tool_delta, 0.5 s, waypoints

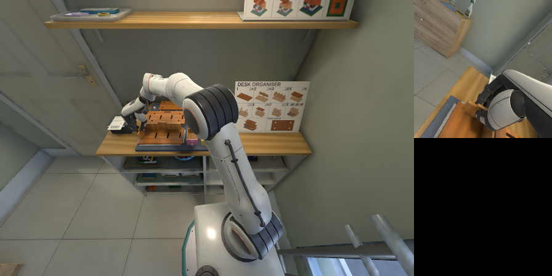R -375 562 537, -5 100 -1, -100 -5 3, 2, tips 21 53 176, 34 76 178, 9 77 178, -14 60 79, -31 59 72. Base. Camera 655, 0 77 64, 100 0 0

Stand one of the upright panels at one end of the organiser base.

R499500525500500501498t503529489i496486494m499487493r500500500l501500500 B500500500
